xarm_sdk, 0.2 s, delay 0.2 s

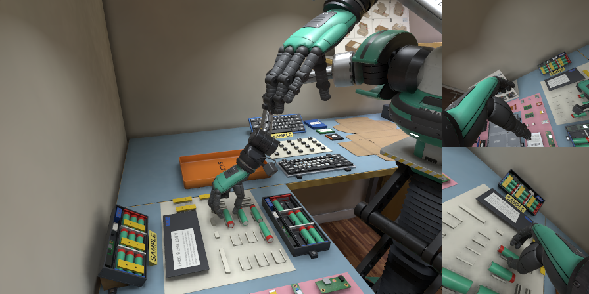R 543 -232 38, 0 0 -100, 97 -23 0, 26, tips 15 26 125, 24 67 125, 7 67 126, -10 40 66, -21 39 59. L 519 -9 408, 0 0 -100, -100 0 0, 96, tips 15 12 123, 21 -106 124, 4 -106 125, -13 -107 122, -28 -104 102. Base. Camera 833 347 531, -39 -82 -41, -90 44 -3
right.set_servo_cartesian([543.1, -231.7, 38.0, -179.9, 0.0, 76.8])
right.set_gripper_position(226)
right.move_thumb(14.8, 26.5, 124.7)
right.move_index(23.8, 67.0, 125.4)
right.move_middle(6.8, 67.0, 125.5)
right.move_ring(-9.8, 40.1, 65.8)
right.move_little(-21.0, 39.3, 59.4)
left.set_servo_cartesian([518.9, -9.4, 408.5, -180.0, 0.0, -90.0])
left.set_gripper_position(850)
left.move_thumb(15.0, 12.0, 123.1)
left.move_index(21.1, -105.7, 124.2)
left.move_middle(4.0, -106.2, 125.3)
left.move_ring(-12.6, -106.9, 121.5)
left.move_little(-28.1, -104.4, 102.2)
base.move(0.0, 0.0, 0.0)

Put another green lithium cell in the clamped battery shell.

right.set_servo_cartesian([543.6, -231.1, 19.8, -179.4, 0.6, 76.3])
right.set_gripper_position(228)
right.move_thumb(14.9, 25.7, 124.7)
right.move_index(23.8, 66.5, 125.4)
right.move_middle(6.7, 66.7, 125.5)
right.move_ring(-9.9, 40.7, 65.6)
right.move_little(-21.6, 39.3, 59.8)
left.set_servo_cartesian([518.8, -9.4, 408.2, -180.0, 0.0, -90.0])
base.move(0.1, -0.1, 0.0)
